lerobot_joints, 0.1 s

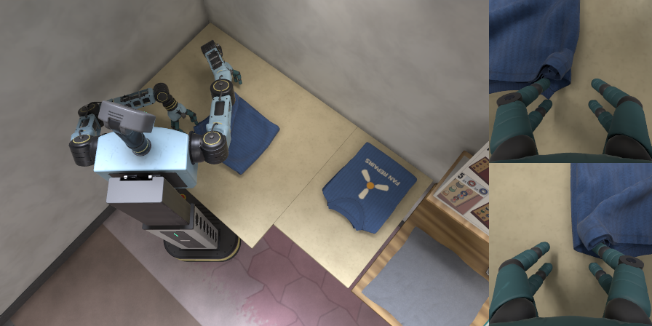R joints 72 8 -91 29 73 -98 -114, 539 -245 51, -33 -34 -88, -72 70 0, 58, tips 18 -37 131, 19 37 131, -19 37 131, -19 -37 131. L joints 53 23 -81 96 82 -75 24, 332 -41 52, -33 -34 -88, -72 69 0, 58, tips 19 37 131, 19 -37 131, -19 -37 131, -19 37 131. Torso joints 721. Base. Camera -432 -468 1700, 33 9 -94, 1 -100 -9
{"right_j1.pos": 71.6, "right_j2.pos": 8.3, "right_j3.pos": -91.2, "right_j4.pos": 28.6, "right_j5.pos": 72.8, "right_j6.pos": -98.2, "right_j7.pos": -113.6, "right_grip.pos": 52, "right_thumb_x.pos": 18.2, "right_thumb_y.pos": -37.3, "right_thumb_z.pos": 131.3, "right_index_x.pos": 18.6, "right_index_y.pos": 36.9, "right_index_z.pos": 131.4, "right_middle_x.pos": -18.6, "right_middle_y.pos": 37.0, "right_middle_z.pos": 131.1, "right_ring_x.pos": -18.6, "right_ring_y.pos": -37.0, "right_ring_z.pos": 131.2, "left_j1.pos": 53.3, "left_j2.pos": 22.6, "left_j3.pos": -80.9, "left_j4.pos": 96.2, "left_j5.pos": 81.9, "left_j6.pos": -75.0, "left_j7.pos": 23.6, "left_grip.pos": 52, "left_thumb_x.pos": 18.8, "left_thumb_y.pos": 37.5, "left_thumb_z.pos": 131.2, "left_index_x.pos": 18.6, "left_index_y.pos": -36.9, "left_index_z.pos": 131.2, "left_middle_x.pos": -18.6, "left_middle_y.pos": -36.9, "left_middle_z.pos": 131.1, "left_ring_x.pos": -18.6, "left_ring_y.pos": 36.8, "left_ring_z.pos": 130.9, "t1.pos": 720.8, "forward.pos": 0.0, "left.pos": 0.0, "turn_left.pos": 0.0}

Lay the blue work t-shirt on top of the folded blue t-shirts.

{"right_j1.pos": 72.5, "right_j2.pos": 11.3, "right_j3.pos": -89.9, "right_j4.pos": 35.0, "right_j5.pos": 73.4, "right_j6.pos": -98.3, "right_j7.pos": -110.6, "right_grip.pos": 55, "right_thumb_x.pos": 18.2, "right_thumb_y.pos": -38.6, "right_thumb_z.pos": 131.3, "right_index_x.pos": 18.6, "right_index_y.pos": 38.9, "right_index_z.pos": 131.4, "right_middle_x.pos": -18.6, "right_middle_y.pos": 38.0, "right_middle_z.pos": 131.1, "right_ring_x.pos": -18.6, "right_ring_y.pos": -39.0, "right_ring_z.pos": 131.2, "left_j1.pos": 55.2, "left_j2.pos": 22.6, "left_j3.pos": -81.0, "left_j4.pos": 97.1, "left_j5.pos": 81.0, "left_j6.pos": -76.9, "left_j7.pos": 25.4, "left_grip.pos": 55, "left_thumb_x.pos": 18.8, "left_thumb_y.pos": 38.7, "left_thumb_z.pos": 131.2, "left_index_x.pos": 18.6, "left_index_y.pos": -38.1, "left_index_z.pos": 131.2, "left_middle_x.pos": -18.6, "left_middle_y.pos": -38.1, "left_middle_z.pos": 131.1, "left_ring_x.pos": -18.6, "left_ring_y.pos": 38.9, "left_ring_z.pos": 130.9, "t1.pos": 720.8, "forward.pos": 0.1, "left.pos": 0.1, "turn_left.pos": 0.0}
